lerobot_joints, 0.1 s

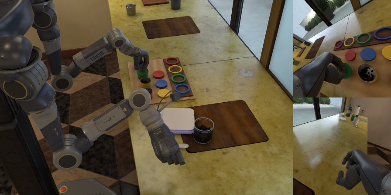R joints 16 15 -22 103 -32 -93 91, 499 -298 98, 41 5 -91, 9 -100 -1, 12, tips 17 28 106, 18 66 108, 6 43 75, -10 40 66, -21 39 59. L joints 6 5 2 110 -15 -81 24, 447 293 60, 0 -1 -100, -83 -56 1, 0, tips 14 -41 122, 22 -52 123, 6 -52 122, -10 -40 59, -21 -40 54. Torso joints 702. Base. Camera 332 -929 887, 8 77 -63, 99 -14 -5
{"right_j1.pos": 16.1, "right_j2.pos": 14.9, "right_j3.pos": -22.2, "right_j4.pos": 103.1, "right_j5.pos": -31.5, "right_j6.pos": -93.5, "right_j7.pos": 90.8, "right_grip.pos": 12, "right_thumb_x.pos": 17.0, "right_thumb_y.pos": 27.9, "right_thumb_z.pos": 106.1, "right_index_x.pos": 17.9, "right_index_y.pos": 66.0, "right_index_z.pos": 108.3, "right_middle_x.pos": 6.3, "right_middle_y.pos": 43.5, "right_middle_z.pos": 74.6, "right_ring_x.pos": -9.5, "right_ring_y.pos": 40.3, "right_ring_z.pos": 65.9, "right_little_x.pos": -21.3, "right_little_y.pos": 39.0, "right_little_z.pos": 59.4, "left_j1.pos": 6.0, "left_j2.pos": 4.6, "left_j3.pos": 2.3, "left_j4.pos": 110.2, "left_j5.pos": -14.6, "left_j6.pos": -81.1, "left_j7.pos": 23.7, "left_grip.pos": 0, "left_thumb_x.pos": 14.4, "left_thumb_y.pos": -41.2, "left_thumb_z.pos": 121.6, "left_index_x.pos": 22.4, "left_index_y.pos": -52.2, "left_index_z.pos": 122.8, "left_middle_x.pos": 6.0, "left_middle_y.pos": -52.2, "left_middle_z.pos": 122.3, "left_ring_x.pos": -9.5, "left_ring_y.pos": -39.8, "left_ring_z.pos": 59.3, "left_little_x.pos": -21.0, "left_little_y.pos": -39.5, "left_little_z.pos": 53.7, "t1.pos": 702.2, "forward.pos": 0.0, "left.pos": 0.0, "turn_left.pos": 0.0}

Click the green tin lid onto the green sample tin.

{"right_j1.pos": 16.3, "right_j2.pos": 14.9, "right_j3.pos": -22.1, "right_j4.pos": 103.4, "right_j5.pos": -31.4, "right_j6.pos": -93.5, "right_j7.pos": 90.5, "right_grip.pos": 12, "right_thumb_x.pos": 17.4, "right_thumb_y.pos": 27.7, "right_thumb_z.pos": 106.2, "right_index_x.pos": 18.1, "right_index_y.pos": 65.4, "right_index_z.pos": 108.2, "right_middle_x.pos": 6.4, "right_middle_y.pos": 43.0, "right_middle_z.pos": 74.9, "right_ring_x.pos": -9.6, "right_ring_y.pos": 40.5, "right_ring_z.pos": 65.9, "right_little_x.pos": -20.7, "right_little_y.pos": 39.0, "right_little_z.pos": 59.0, "left_j1.pos": 5.7, "left_j2.pos": 5.2, "left_j3.pos": 2.2, "left_j4.pos": 110.9, "left_j5.pos": -15.3, "left_j6.pos": -82.3, "left_j7.pos": 23.7, "left_grip.pos": 7, "left_thumb_x.pos": 14.9, "left_thumb_y.pos": -34.2, "left_thumb_z.pos": 125.0, "left_index_x.pos": 23.3, "left_index_y.pos": -58.1, "left_index_z.pos": 125.8, "left_middle_x.pos": 6.0, "left_middle_y.pos": -58.2, "left_middle_z.pos": 125.2, "left_ring_x.pos": -9.5, "left_ring_y.pos": -39.9, "left_ring_z.pos": 65.7, "left_little_x.pos": -21.0, "left_little_y.pos": -39.5, "left_little_z.pos": 60.0, "t1.pos": 702.0, "forward.pos": 0.4, "left.pos": 0.3, "turn_left.pos": 0.0}
